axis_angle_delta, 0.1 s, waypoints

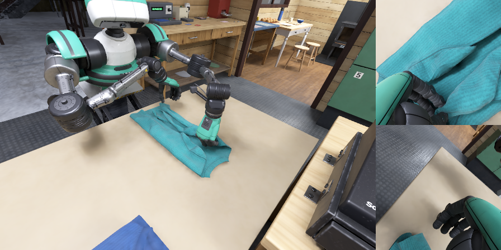R 317 114 864, 1 0 -100, -1 100 0, 41, tips 15 19 125, 21 75 126, 4 75 126, -13 76 122, -28 78 109. L 620 71 839, 0 57 -82, -3 82 57, 0, tips 18 -45 122, 23 -58 127, 3 -52 124, -13 -49 122, -28 -51 109. Base. Camera 924 -430 1331, -51 61 -61, 71 69 9

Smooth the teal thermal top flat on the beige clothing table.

right position: -0.1 0.2 0.1; rotation: 0.85 -0.52 0.06 0.1; gripper: 4.1; thumb: 0.0 0.0 0.0; index: 0.0 0.0 0.0; middle: 0.0 0.0 0.0; ring: 0.0 0.0 0.0; little: 0.0 0.0 0.0
left position: 0.0 0.0 0.0; rotation: -0.99 -0.09 -0.12 0.7; thumb: 0.1 -2.6 -1.4; index: -0.3 2.4 -1.0; middle: 0.1 0.6 -0.3; ring: 0.0 0.0 0.0; little: 0.0 -0.1 0.0
base: 0.0 0.0 0.0
